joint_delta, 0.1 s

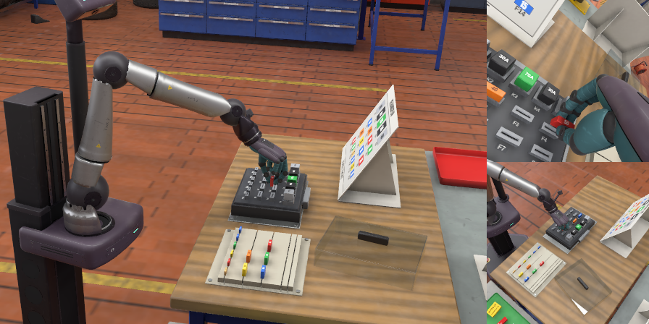R joints -49 14 -14 98 -22 34 39, 502 291 106, 4 1 -100, 97 22 4, 3, tips 15 36 124, 24 54 125, 8 55 125, -10 43 56, -22 42 51. Torso joints 548. Base. Camera 1057 -1339 935, -34 85 -41, 92 38 3

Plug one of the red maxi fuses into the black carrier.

R434543477462484514560497t503524489i497488495m498487493r500499501l500500500
